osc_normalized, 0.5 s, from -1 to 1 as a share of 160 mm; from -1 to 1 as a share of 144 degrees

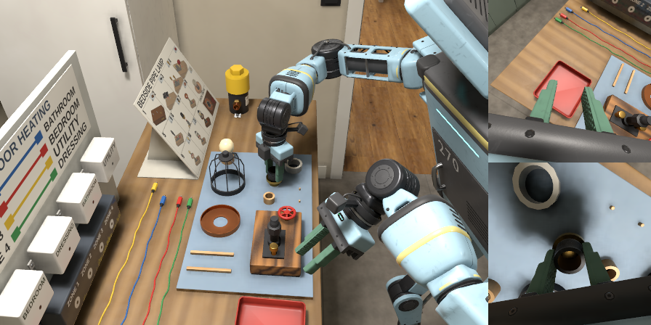R 471 -280 51, 0 0 -100, -42 91 0, 36. L 506 177 240, 70 7 -71, 9 -100 0, 35. Base. Camera 680 700 927, -10 -76 -64, -99 16 -4

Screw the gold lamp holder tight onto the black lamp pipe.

[0.052, 0.240, 0.358, 0.004, 0.002, 0.269, 0.54, 0.000, 0.000, 0.000, 0.000, 0.000, 0.000, 0.36, 0.000, 0.000, 0.000]
